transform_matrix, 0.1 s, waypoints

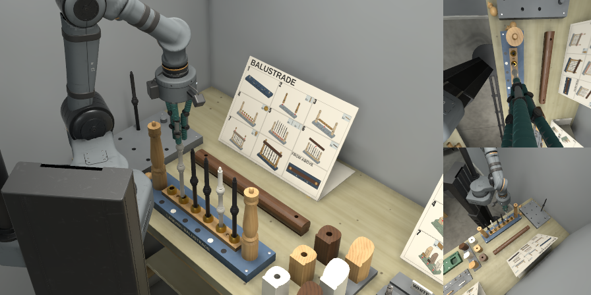R 325 -129 1136, 0 1 -100, 100 0 0, 10. Base. Camera -885 -385 2083, 78 9 -63, 11 -99 -1
matrix: 0.004 1.000 -0.001 0.325 1.000 -0.004 0.009 -0.129 0.009 -0.001 -1.000 1.136; gripper: 0.010
base: 0.000 0.000 0.000

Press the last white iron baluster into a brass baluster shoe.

matrix: 0.002 1.000 -0.001 0.325 1.000 -0.002 0.010 -0.129 0.010 -0.001 -1.000 1.137; gripper: 0.000
base: 0.000 -0.001 0.000
